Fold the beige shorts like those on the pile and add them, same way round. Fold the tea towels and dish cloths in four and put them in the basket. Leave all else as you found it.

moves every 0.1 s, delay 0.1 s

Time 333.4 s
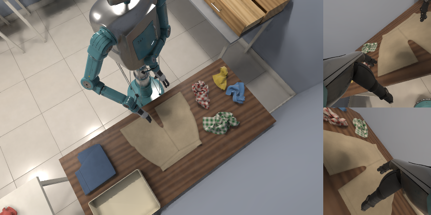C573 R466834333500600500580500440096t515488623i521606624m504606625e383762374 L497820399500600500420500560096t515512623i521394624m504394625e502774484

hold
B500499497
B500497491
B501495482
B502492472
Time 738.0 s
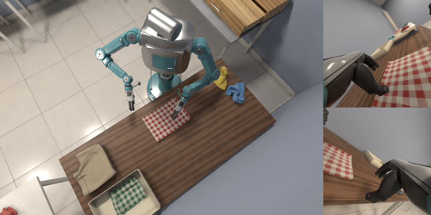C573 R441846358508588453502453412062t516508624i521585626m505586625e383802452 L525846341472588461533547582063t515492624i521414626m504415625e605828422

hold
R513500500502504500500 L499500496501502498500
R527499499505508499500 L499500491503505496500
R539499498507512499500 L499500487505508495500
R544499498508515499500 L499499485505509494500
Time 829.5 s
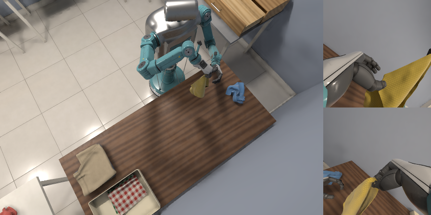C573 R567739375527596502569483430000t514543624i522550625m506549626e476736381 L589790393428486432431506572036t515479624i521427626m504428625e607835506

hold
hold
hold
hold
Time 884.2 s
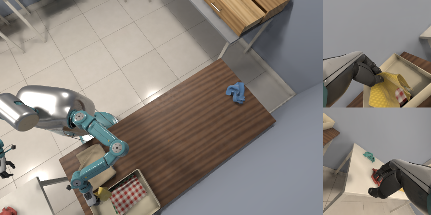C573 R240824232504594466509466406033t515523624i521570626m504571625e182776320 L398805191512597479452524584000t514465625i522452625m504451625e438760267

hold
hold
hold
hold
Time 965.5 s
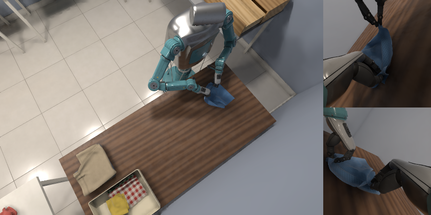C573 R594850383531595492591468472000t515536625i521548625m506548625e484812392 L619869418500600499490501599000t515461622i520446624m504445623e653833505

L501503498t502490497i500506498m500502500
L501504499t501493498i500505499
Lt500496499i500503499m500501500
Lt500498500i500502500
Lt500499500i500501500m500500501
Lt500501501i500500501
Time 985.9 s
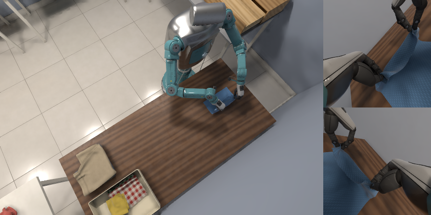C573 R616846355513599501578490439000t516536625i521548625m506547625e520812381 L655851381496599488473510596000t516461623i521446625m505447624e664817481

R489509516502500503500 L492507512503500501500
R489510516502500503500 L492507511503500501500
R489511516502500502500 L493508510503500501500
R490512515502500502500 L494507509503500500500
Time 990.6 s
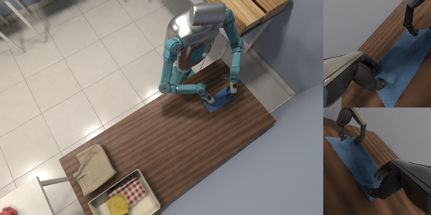C573 R602865374510599504579495439037t515521624i521572626m504573625e505821391 L648865393495600493472505596036t515478624i521428625m504427625e662824491

R499491501499500500500 L500490501
R497481501 L500480503499501501500
R495472501498500499500e494490491 L500473503499502500500
R493470501498500499500 L500472504499504500500
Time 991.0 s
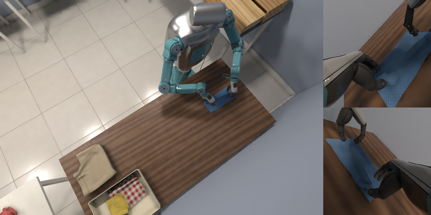C573 R602861374510599503579494439037t515521624i521572626m504573625e505820390 L648861394495600492472506596036t516478624i521428625m504427625e663823491

R491471501497501498500 L499473504499509499500
R488473499496502497500 L499476505500515498500
R485475498495502497500 L499478505501518498500
R482477497495502498500 L499480505501519498500
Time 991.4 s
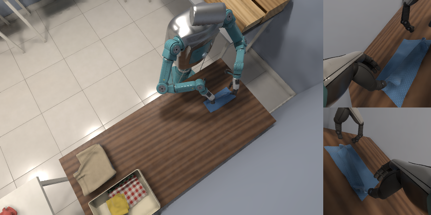C573 R598849374513599498578489438037t515521624i521572626m504573625e500816387 L648850395495600492485507599036t516478624i521428625m504427625e668818491

R480479495494502498500 L499482505501519498500
R477480494494502498500 L499485505500519498500
R474482493495502497500 L499488505500519499500
R473485492495502497500 L499490506501518499500
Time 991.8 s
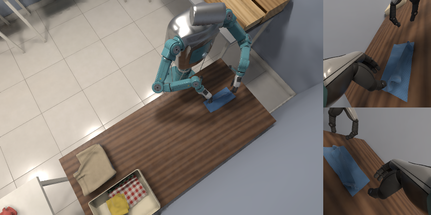C573 R590839371516598490575481437037t515521624i521572626m504573625e491811387 L647842398497600494513506599036t516478624i521428625m504427625e674812491

R476490493496501498500 L499494505501514499500
R482494495497501499500 L499497504500510499500
R490497497 L499500502500506499500
L500500500
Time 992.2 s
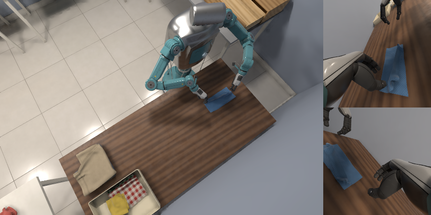C573 R580834368519597483573475437037t515521624i521572626m504573625e480804388 L647839400498600495534505594036t516478624i521428625m504427625e677809491

hold
hold
R510501497 L502500496499496500500
R520503494 L505501492499492500500
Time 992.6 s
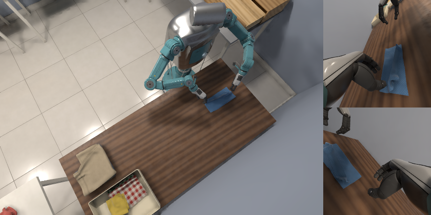C573 R579834368519597483573474437037t515521624i521572626m504573625e479803389 L647839400498600495536505593036t516478624i521428625m504427625e677808491

R529507491500500501500 L508504488498489501500
R533510490501500501500e537516493 L509506486497487501500
R534512490501500501500e537514494 L508508486496485500500
R532513490e534513497 L507510486497485500500
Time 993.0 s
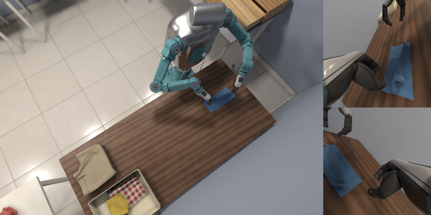C573 R590837365518597484573476436037t515521624i521572626m504573625e491810386 L650840395498600492522508597036t516478624i521428625m504427625e675810490

R530516491500501501500e531512499 L507512486497485500500
R528517491501501501500 L507513487496485500500
R525519492 L506515488496485500500
R523520493 L505516489497485500500e488511496
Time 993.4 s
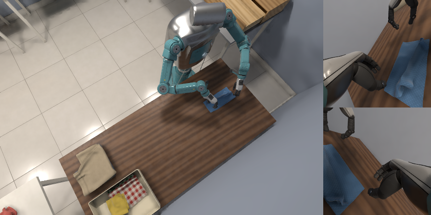C573 R603843361516598485573478435037t515521624i521572626m504573625e505815385 L653845389500599487500513599036t516478624i521428625m504427625e671814488

R520521494500500500500 L505517489497486499500e488510496
R518522494 L505519490497487499500
R516526494500500500500 L504524491497488499500
R514529496 L504528491497489499500
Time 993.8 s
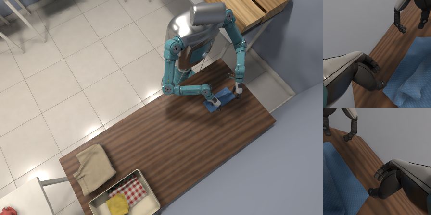C573 R612852358516598486573479435037t515521624i521572626m504573625e514818387 L655852384503599483479517596036t516478624i521428625m504427625e665819486

R510526497 L502526493498491499500
R506519498 L501520495498494499500
R503510499 L501511498
L501504500499499500500
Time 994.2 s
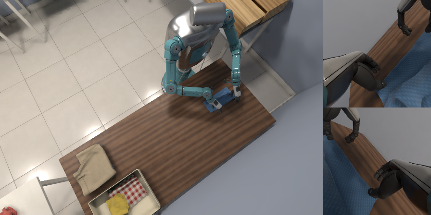C573 R616863356516598486573479435037t515521624i521572626m504573625e518821390 L656863381506598481467520592036t516478624i521428625m504427625e658824485

L500500500
hold
hold
R500501500 L500501500
R500502500 L500502500
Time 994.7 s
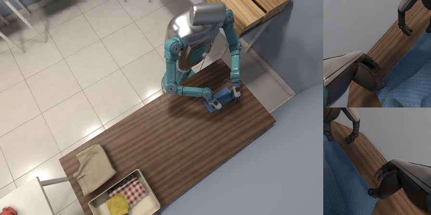C573 R617864356516598486573479435037t515521624i521572626m504573625e519822390 L656864381507598480466521592036t516478624i521428625m504427625e658825485

R500502500 L500502500
R500502500 L500502500
R500502500 L500502500
R500502500 L500502500
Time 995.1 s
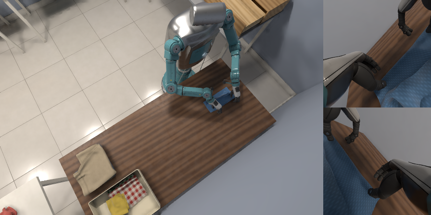C573 R617864356516598486573479435037t515521624i521572626m504573625e519822390 L656864381507598480466521592036t516478624i521428625m504427625e658825485

R500502500 L500502500
L500502500
R500501500 L500502500
hold
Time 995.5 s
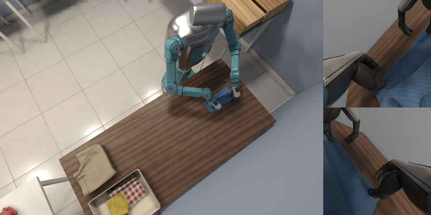C573 R617865356516598486573479435037t515521624i521572626m504573625e519822391 L657865381507598480466521592036t516478624i521428625m504427625e657825485

hold
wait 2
R500501500 L500501500
R500502500 L500502500
R500502500 L500502500
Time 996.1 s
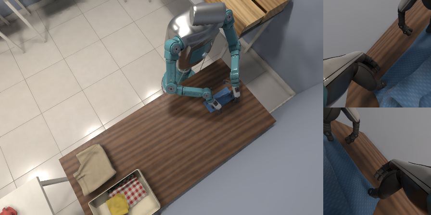C573 R617866356516598486573479435037t515521624i521572626m504573625e519822391 L657866381507598480466521592036t516478624i521428625m504427625e657825485

R500502500 L500502500
R500502500 L500502500
R500502500 L500503500
R500502500
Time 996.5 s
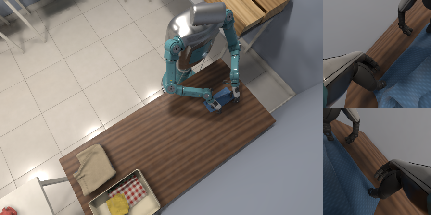C573 R617866356516598486573479435037t515521624i521572626m504573625e519822391 L657867381507598480466521592036t516478624i521428625m504427625e657825485

L500502500
hold
L500502500t500501500
hold
hold
R500501500
hold
R500502500t500501501
R500503500 Lt500501500
L500503500
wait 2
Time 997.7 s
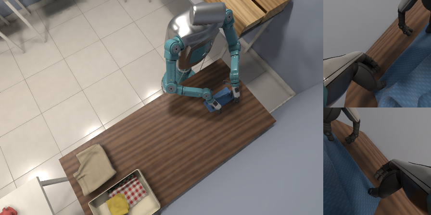C573 R617867357516598486573479435036t515522625i521572626m504573625e519823391 L656867381507598480466521592036t515478624i521428625m504427625e657825485

R500503499t500499500
Lt500502501
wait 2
Rt501499499
B499500500
hold
B497500500
B496500500
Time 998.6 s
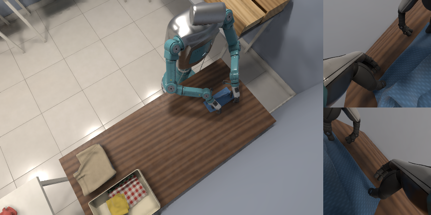C573 R617867357516598486573479435036t515522624i521572626m504573625e519823391 L656867381507598480466521592036t515478625i521428625m504427625e657825485

Rt501498501 Lt501504500 B496500500
Rt500497501 B495500500
R500501500 B494500500
Rt500496501 Lt501505500 B494500500
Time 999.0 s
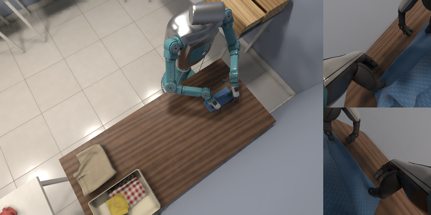C573 R616867358516598486573479435034t515524624i521572626m504573625e518823393 L655867383507598480466521592034t515477624i521428625m504427625e656825487

Rt500495501 Lt501505501 B493500500
B492500500
Lt501505501 B492500500
B491500500
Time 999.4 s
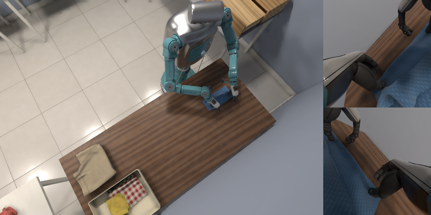C573 R614867361516598486573479435035t515522624i521572626m504573625e516823396 L654867385507598480466521592035t515478624i521428625m504427625e654825490

B491500500
B490500500
Rt501496501 Lt500505501 B490500500
B490500500
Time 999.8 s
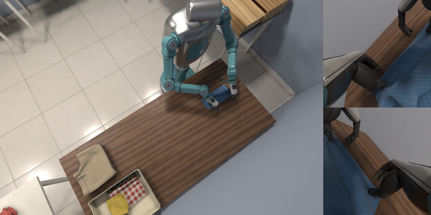C573 R612867364516598486573479435036t515522624i521572626m504573625e514823399 L651867388507598480466521592036t515478624i521428625m504427625e651825493

B489500500
L500503501 B489500500
Rt500495500 B489500500
B489500501
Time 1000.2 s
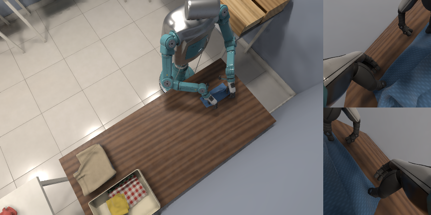C573 R609867367516598486573479435036t515522625i521572626m504573625e511823403 L649867392507598480466521592036t515479625i521428625m504427625e649825497

Lt500504500 B489500501
B490500500
B490500500
B490500500
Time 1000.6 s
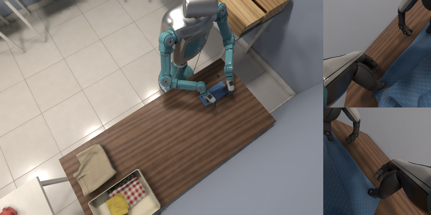C573 R606867372516598486573479435037t515520624i521572626m504573625e508823406 L646867396507598480466521592037t515479625i521428625m504427625e646825501

B490500500
B490500500
Rt500497501 B491500500
B492500500
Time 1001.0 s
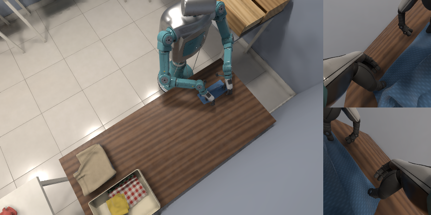C573 R604867375516598486573479435037t515521624i521572626m504573625e506823410 L644867400507598480466521592037t515479624i521428625m504427625e644825504

B492500500
B492500500
B493500500
B494500500
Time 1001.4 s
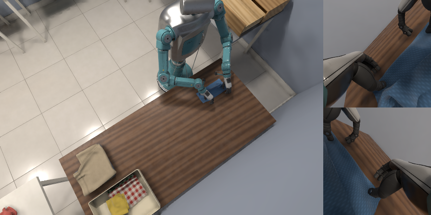C573 R602867378516598486573479435036t515521625i521572626m504573625e504823413 L641867403507598480466521592037t515479624i521428625m504427625e642825507

Lt501503500 B495500500
Rt500496500 B496500500
B497500500
B497500500
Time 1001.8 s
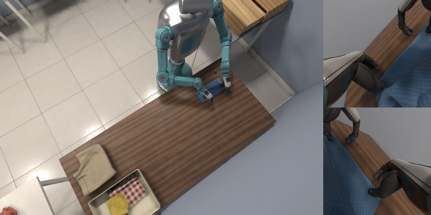C573 R600867380516598486573479435036t515521625i521572626m504573625e503823415 L640867405507598480466521592037t515479624i521428625m504427625e640825509

Lt500503501
B499500500
hold
B499500500
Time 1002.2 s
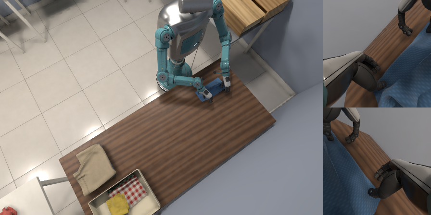C573 R600867381516598486573479435037t515521624i521572626m504573625e502823415 L640867405507598480466521592037t515479624i521428625m504427625e640825510

hold
Rt501497500 B498500500
B497500500
B496500500
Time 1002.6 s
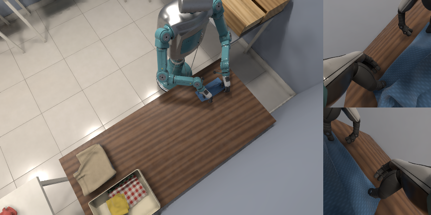C573 R600867381516598486573479435036t515521624i521572626m504573625e502823416 L639867406507598480466521592036t515478624i521428625m504427625e640825510

B496500500
B495500500
Rt500497501 B494500500
B494500500
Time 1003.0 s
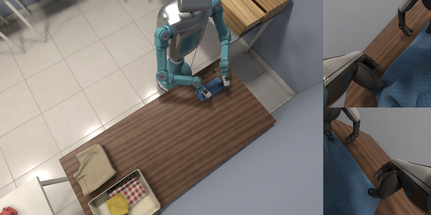C573 R598867383516598486573479435036t515521624i521572626m504573625e501823417 L638867407507598480466521592036t515478624i521428625m504427625e638825512

B494500500
B493500500
B492500500
Lt501504501 B491500500
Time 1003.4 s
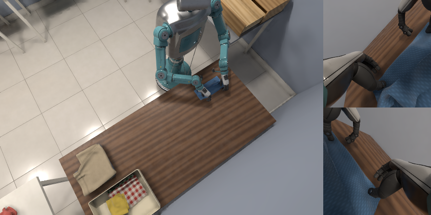C573 R597867385516598486573479435036t515522624i521572626m504573625e499823420 L637867410507598480466521592036t515478624i521428625m504427625e637825514

B491500500
Lt501505501 B491500500
B491500500
B490500500
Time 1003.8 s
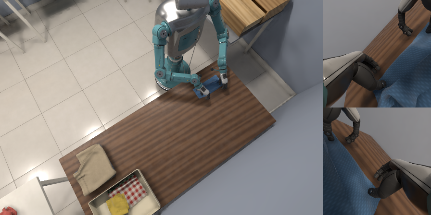C573 R595867389516598486573479435036t515522624i521572626m504573625e497823423 L634867413507598480466521592036t515478625i521428625m504427625e635825517

Lt500505500 B490500500
B489500501
B489500501
B489500500
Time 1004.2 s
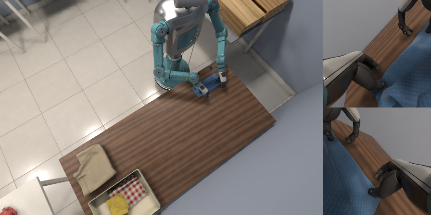C573 R592867392516598486573479435036t515522624i521572626m504573625e494823426 L632867417507598480466521592036t515479624i521428625m504427625e632825521

B489500500
B489500500
B489500500
B490500500
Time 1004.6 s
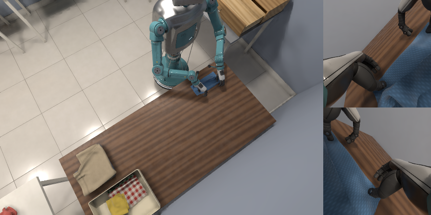C573 R589867396516598486573479435036t515522624i521572626m504573625e492823430 L629867421507598480466521592037t515479624i521428625m504427625e629825525

Lt500503500 B490500500
B489500500
B489500500
B490500500
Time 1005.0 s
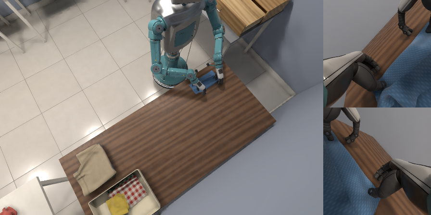C573 R587867400516598486573479435036t515522624i521572626m504573625e489823434 L626867425507598480466521592036t515479624i521428625m504427625e627825529

Rt500496500 Lt501503501 B490500500
B491500500
B491500500
B491500500
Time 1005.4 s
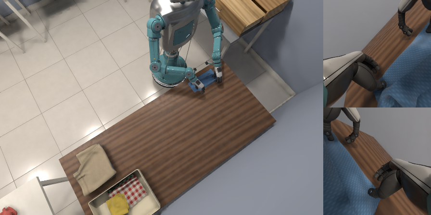C573 R584867404516598486573479435037t515521624i521572626m504573625e487823438 L624867428507598480466521592036t515479624i521428625m504427625e624825532

B492500500
B493500500
B493500500
B493500500
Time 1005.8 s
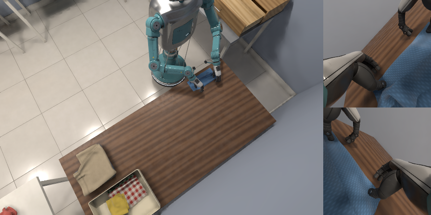C573 R582867406516598486573479435037t515521624i521572626m504573625e485823441 L622867431507598480466521592036t515478624i521428625m504427625e622825535

Lt500504500 B494500500
B495500500
Lt500504500 B495500500
Rt501497501 B496500500
